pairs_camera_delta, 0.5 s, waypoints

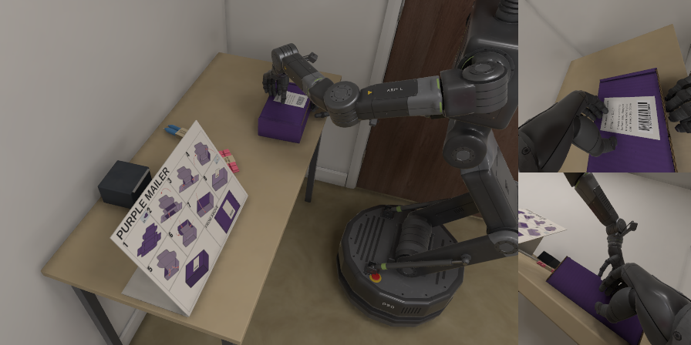R 211 -224 1543, -88 40 25, -45 -58 -68, 20, tips 15 29 125, 21 64 125, 4 64 125, -12 66 121, -28 67 109. L 77 -277 1518, 4 78 62, 27 59 -76, 46, tips 15 -16 124, 21 -78 126, 4 -77 125, -12 -79 122, -27 -80 109. Base. Camera 1769, 1 -70 -71

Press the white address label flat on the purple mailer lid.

R: position x=-1 y=+0 z=+1 grip=-1 thumb thumb_x=+0 thumb_y=+0 thumb_z=+0 index index_x=+0 index_y=+0 index_z=+0 middle middle_x=+0 middle_y=+0 middle_z=+0 ring ring_x=+0 ring_y=+2 ring_z=+0 little little_x=+0 little_y=+0 little_z=+0 | L: position x=+24 y=-1 z=-12 rotation rx=-0.6 ry=+0.0 rz=-0.3 grip=+1 thumb thumb_x=-1 thumb_y=+0 thumb_z=+0 index index_x=-1 index_y=+0 index_z=-1 middle middle_x=+0 middle_y=-1 middle_z=+0 ring ring_x=+0 ring_y=+0 ring_z=+0 little little_x=+0 little_y=+0 little_z=-1 | base forward=+0 left=+0 turn_left=+0.0
